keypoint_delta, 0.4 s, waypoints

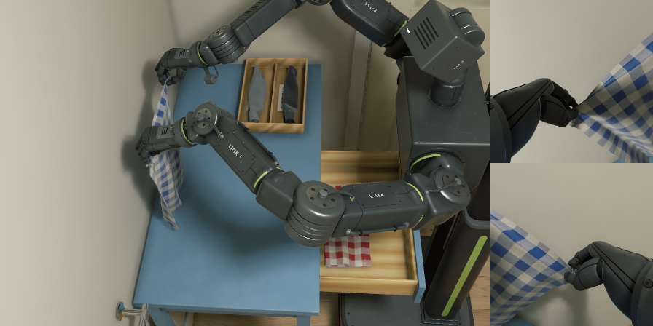R -272 994 1023, -39 92 7, -90 -40 16, 0, tips 13 38 102, 18 49 105, 3 48 104, -10 45 102, -24 47 92. L -291 994 799, -40 92 3, 91 40 -8, 0, tips 13 -38 102, 18 -48 105, 3 -47 104, -11 -43 102, -23 -45 92. Base. Camera 2154, -6 79 60, 100 8 0

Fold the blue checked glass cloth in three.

R518533499512505497511507497t501509496i499492497m500498499l500500500 L518534497513503500512505500t502489495i499509497m500501499l500500500 B500500500
